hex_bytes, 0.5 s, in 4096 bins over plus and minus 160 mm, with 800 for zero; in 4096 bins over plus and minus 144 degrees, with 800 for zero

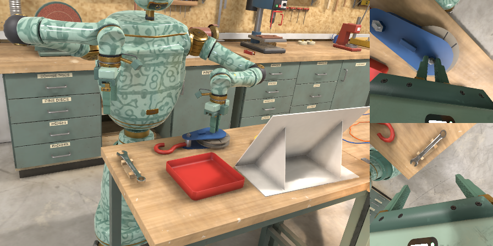R -201 378 985, 1 100 0, 3 0 -100, 110. L 168 560 1258, 1 100 -1, 63 0 78, 16. Base. Camera 622, 3 40 92, 100 -8 0

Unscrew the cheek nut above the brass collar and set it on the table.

8008008008008008000008047FA7FD7FD7FF48AFF7800800800
